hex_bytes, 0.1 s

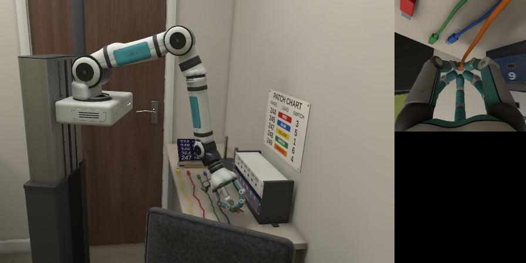R 177 564 1017, 50 73 -46, 86 -50 15, 14, tips 0 -18 145, 21 -2 144, 8 10 141, -8 11 142, -14 -4 142. Base. Camera 651, 1 27 96, 100 -5 0

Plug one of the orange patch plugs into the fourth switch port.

8747FD7AA7AB857761EE8800800800800800800800800800800800800800800800800800800
